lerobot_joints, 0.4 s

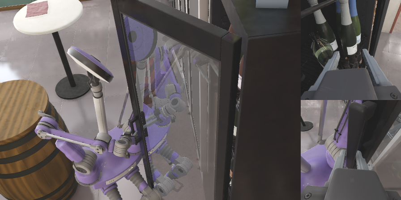R joints -36 -32 88 52 89 -101, 44 116 949, -57 65 -50, 75 66 0, 24. L joints 84 14 31 79 93 -93, 310 486 1301, 90 -15 -40, -17 -99 0, 56. Torso joints 103. Camera 1251 -474 2464, -62 38 -69, 60 79 -11
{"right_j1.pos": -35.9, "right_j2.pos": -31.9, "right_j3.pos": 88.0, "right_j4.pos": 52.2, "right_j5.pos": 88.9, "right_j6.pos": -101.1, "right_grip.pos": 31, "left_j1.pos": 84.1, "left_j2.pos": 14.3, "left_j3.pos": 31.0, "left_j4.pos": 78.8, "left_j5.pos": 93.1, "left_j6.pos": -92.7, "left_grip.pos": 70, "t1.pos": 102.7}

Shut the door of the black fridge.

{"right_j1.pos": -35.8, "right_j2.pos": -32.1, "right_j3.pos": 87.9, "right_j4.pos": 52.2, "right_j5.pos": 88.6, "right_j6.pos": -101.0, "right_grip.pos": 2, "left_j1.pos": 97.3, "left_j2.pos": 13.6, "left_j3.pos": 31.9, "left_j4.pos": 76.4, "left_j5.pos": 107.1, "left_j6.pos": -96.4, "left_grip.pos": 70, "t1.pos": 102.7}
